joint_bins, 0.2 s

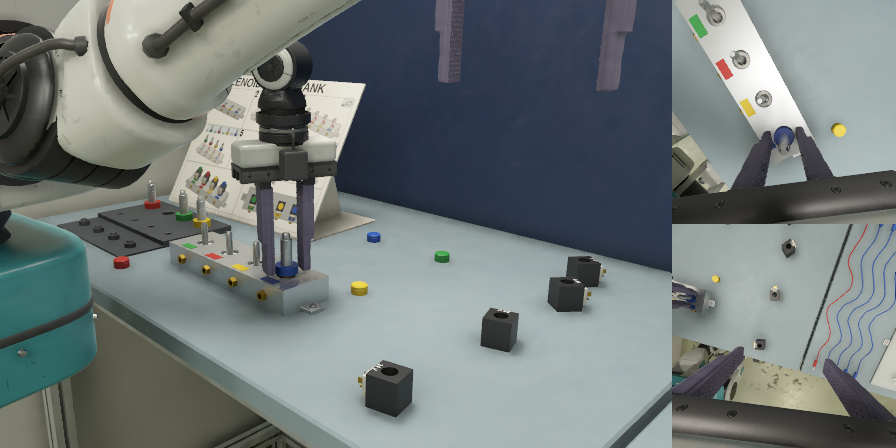R joints 163 63 -132 92 -61 115 -156, 360 -420 309, 0 0 -100, 0 -100 0, 128. L joints 112 -7 -116 78 120 -69 135, 431 -83 42, 0 0 -100, 88 -48 0, 39. Torso joints 357. Base. Camera -188 -635 339, 77 58 -28, 60 -80 1

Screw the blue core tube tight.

128 128 128 128 128 128 128 255 128 128 128 128 128 128 128 0 128 128 128 128
